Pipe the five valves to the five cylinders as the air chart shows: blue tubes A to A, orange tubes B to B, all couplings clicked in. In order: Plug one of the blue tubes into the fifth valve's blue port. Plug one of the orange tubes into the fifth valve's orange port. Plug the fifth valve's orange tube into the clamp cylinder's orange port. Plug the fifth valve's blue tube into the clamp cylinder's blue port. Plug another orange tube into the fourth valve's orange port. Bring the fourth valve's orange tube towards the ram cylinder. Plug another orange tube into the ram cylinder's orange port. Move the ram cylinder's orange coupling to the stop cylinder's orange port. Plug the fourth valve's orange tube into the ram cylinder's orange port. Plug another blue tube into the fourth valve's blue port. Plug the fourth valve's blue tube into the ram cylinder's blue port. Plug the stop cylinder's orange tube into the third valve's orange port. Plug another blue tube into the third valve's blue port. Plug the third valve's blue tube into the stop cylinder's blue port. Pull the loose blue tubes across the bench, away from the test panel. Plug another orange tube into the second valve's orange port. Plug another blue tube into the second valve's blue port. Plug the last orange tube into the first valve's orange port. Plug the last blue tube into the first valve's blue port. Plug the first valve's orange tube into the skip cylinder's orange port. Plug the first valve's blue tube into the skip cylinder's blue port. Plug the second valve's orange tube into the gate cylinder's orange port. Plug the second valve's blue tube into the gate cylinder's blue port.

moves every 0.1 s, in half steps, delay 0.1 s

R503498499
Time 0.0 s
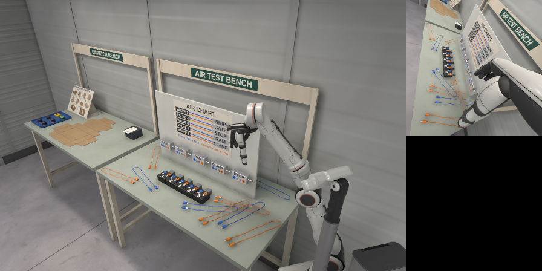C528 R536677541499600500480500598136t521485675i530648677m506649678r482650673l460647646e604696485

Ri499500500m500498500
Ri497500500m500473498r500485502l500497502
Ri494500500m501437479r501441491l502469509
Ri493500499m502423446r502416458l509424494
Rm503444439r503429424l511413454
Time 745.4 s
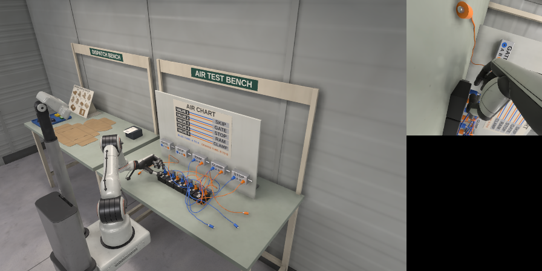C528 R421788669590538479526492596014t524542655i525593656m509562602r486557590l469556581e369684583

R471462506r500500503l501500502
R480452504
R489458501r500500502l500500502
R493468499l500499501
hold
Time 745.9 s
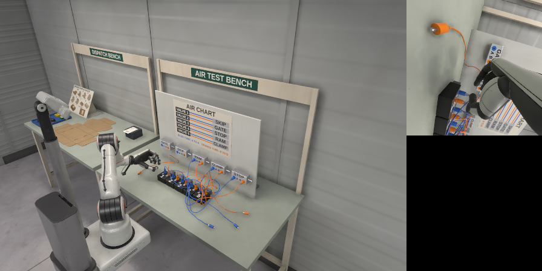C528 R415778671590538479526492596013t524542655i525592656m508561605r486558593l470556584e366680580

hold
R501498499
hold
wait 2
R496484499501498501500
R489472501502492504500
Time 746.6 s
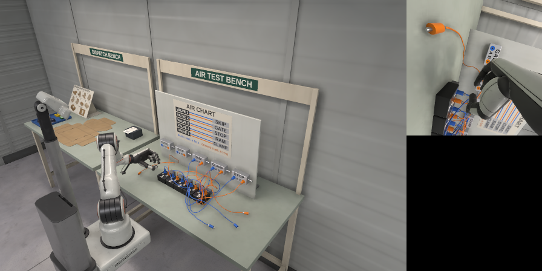C528 R415777671590538479526492596013t524542655i525592656m508561605r486557594l469555584e366679579

R485470502503486508500
R486476501504480514500
R486482504501476520500
R486486504503476524500
R488492505503476527500
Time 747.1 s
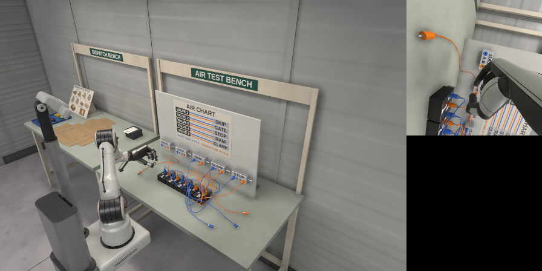C528 R411771673588546493512492599013t524542655i525592656m508561605r486557594l469555584e368669571

R488496505502476528500
R488498505500478530500
R488498505500480533500
R489498506502482534500
R489500506502482534500
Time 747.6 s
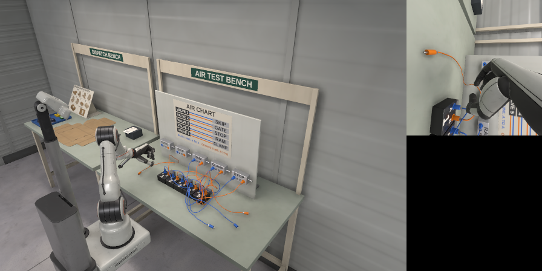C528 R406772677574567511493491599013t524542655i525592656m508561605r486557594l469555584e375659560

R488500508501482535500
R488500508498484536500
R486498509498484536500
R485498511498486536500
R486500509495486536500
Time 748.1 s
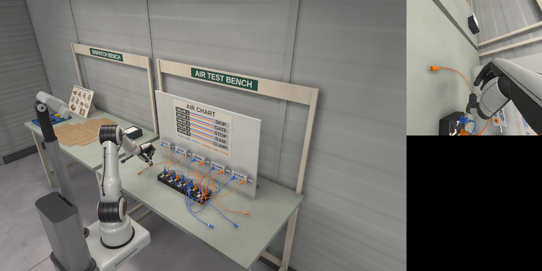C528 R401773680548585520480488597013t524542655i525592656m508561605r486557594l469555584e381656554

R486498509495484536500
R487498512493484534500
R487498512492486533500
R485500514490484532500
R485500514490482532500
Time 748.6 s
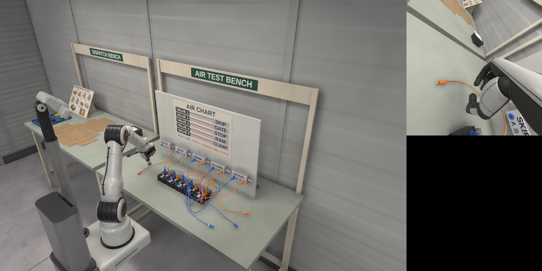C528 R395775683517597519471486595013t524542655i525592656m508561605r486557594l469555584e387657557

R487504512488482532500
R485504511486482531500
R485506511486480528500
R485508514486478525500
R485510514484476524500
